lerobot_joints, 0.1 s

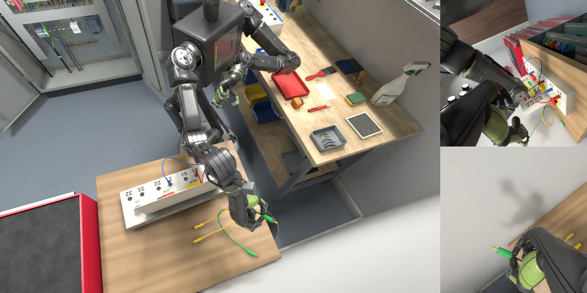R joints 55 35 14 80 23 -101 84, 600 -503 260, 68 49 -55, 19 -84 -50, 0, tips 18 37 106, 19 55 108, 7 45 63, -10 42 56, -22 42 51. L joints 64 6 -82 133 21 -55 -29, 266 -209 214, 71 -63 -31, 66 75 1, 15, tips 18 -25 106, 17 -68 108, 6 -43 74, -10 -40 66, -22 -40 59. Torso joints 468. Base. Camera 556 -703 894, -27 42 -87, 81 59 4
{"right_j1.pos": 55.5, "right_j2.pos": 35.2, "right_j3.pos": 14.0, "right_j4.pos": 79.6, "right_j5.pos": 23.2, "right_j6.pos": -100.6, "right_j7.pos": 84.4, "right_grip.pos": 0, "right_thumb_x.pos": 17.5, "right_thumb_y.pos": 36.9, "right_thumb_z.pos": 105.9, "right_index_x.pos": 18.7, "right_index_y.pos": 55.3, "right_index_z.pos": 107.9, "right_middle_x.pos": 6.7, "right_middle_y.pos": 45.2, "right_middle_z.pos": 63.0, "right_ring_x.pos": -9.7, "right_ring_y.pos": 42.0, "right_ring_z.pos": 56.1, "right_little_x.pos": -21.8, "right_little_y.pos": 41.7, "right_little_z.pos": 50.6, "left_j1.pos": 64.0, "left_j2.pos": 6.2, "left_j3.pos": -81.6, "left_j4.pos": 133.3, "left_j5.pos": 20.8, "left_j6.pos": -54.7, "left_j7.pos": -29.1, "left_grip.pos": 16, "left_thumb_x.pos": 17.5, "left_thumb_y.pos": -25.4, "left_thumb_z.pos": 106.2, "left_index_x.pos": 17.1, "left_index_y.pos": -67.7, "left_index_z.pos": 107.8, "left_middle_x.pos": 6.5, "left_middle_y.pos": -43.3, "left_middle_z.pos": 74.3, "left_ring_x.pos": -10.3, "left_ring_y.pos": -40.2, "left_ring_z.pos": 66.1, "left_little_x.pos": -21.8, "left_little_y.pos": -39.6, "left_little_z.pos": 59.3, "t1.pos": 468.2, "forward.pos": 0.0, "left.pos": 0.0, "turn_left.pos": 0.0}

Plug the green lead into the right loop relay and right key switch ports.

{"right_j1.pos": 54.2, "right_j2.pos": 35.8, "right_j3.pos": 19.9, "right_j4.pos": 84.0, "right_j5.pos": 30.9, "right_j6.pos": -95.5, "right_j7.pos": 80.4, "right_grip.pos": 0, "right_thumb_x.pos": 17.8, "right_thumb_y.pos": 41.6, "right_thumb_z.pos": 103.6, "right_index_x.pos": 19.3, "right_index_y.pos": 50.5, "right_index_z.pos": 105.6, "right_middle_x.pos": 6.8, "right_middle_y.pos": 44.5, "right_middle_z.pos": 62.6, "right_ring_x.pos": -9.8, "right_ring_y.pos": 41.4, "right_ring_z.pos": 56.8, "right_little_x.pos": -21.5, "right_little_y.pos": 41.8, "right_little_z.pos": 50.5, "left_j1.pos": 64.1, "left_j2.pos": 6.2, "left_j3.pos": -81.5, "left_j4.pos": 133.3, "left_j5.pos": 20.9, "left_j6.pos": -54.8, "left_j7.pos": -29.0, "left_grip.pos": 16, "left_thumb_x.pos": 17.5, "left_thumb_y.pos": -25.4, "left_thumb_z.pos": 106.0, "left_index_x.pos": 17.0, "left_index_y.pos": -68.1, "left_index_z.pos": 107.5, "left_middle_x.pos": 6.5, "left_middle_y.pos": -43.3, "left_middle_z.pos": 74.5, "left_ring_x.pos": -10.3, "left_ring_y.pos": -40.4, "left_ring_z.pos": 65.5, "left_little_x.pos": -21.6, "left_little_y.pos": -39.6, "left_little_z.pos": 59.3, "t1.pos": 467.6, "forward.pos": -0.1, "left.pos": -0.2, "turn_left.pos": 0.0}
